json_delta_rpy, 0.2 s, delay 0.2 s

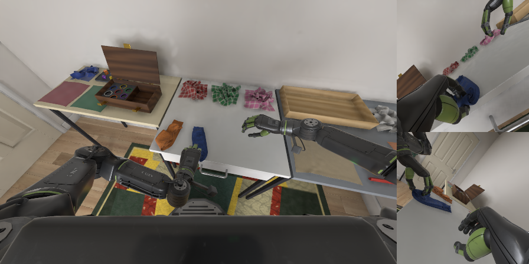R 446 -233 852, 21 44 -87, 39 78 49, 24, tips 15 27 124, 21 66 125, 4 67 125, -13 67 122, -27 68 110. L 343 6 795, 42 -9 -91, -88 20 -43, 21, tips 16 -38 123, 21 -70 125, 4 -78 125, -13 -65 121, -28 -67 109. Base. Head 0 55. Camera 93 -2 1362, 57 0 -82, 0 -100 0

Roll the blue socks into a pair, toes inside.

{"left": {"position": {"x": 0.6, "y": -0.2, "z": 1.7}, "rotation": {"roll": 1.4, "pitch": 6.9, "yaw": 0.2}, "grip": 0.00, "index": {"index_x": 0.1, "index_y": 1.3, "index_z": -0.4}}}
